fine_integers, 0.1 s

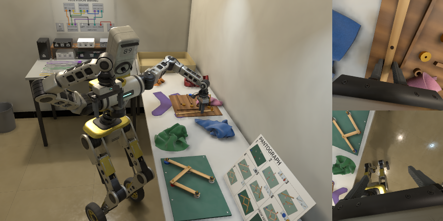R 332 -269 421, 0 0 -100, 0 -100 0, 110. L 222 604 18, 0 0 -100, -84 54 0, 27. Base. Camera 1143 -836 999, -57 65 -51, 73 68 5
33162,-26914,42097,-31413,3,6,11000,22206,60354,1804,-14996,27589,17,2699,0,0,0

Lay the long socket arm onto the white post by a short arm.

33158,-26893,42130,-31416,-4,4,11000,22206,60354,1804,-15002,27586,15,0,0,5,4
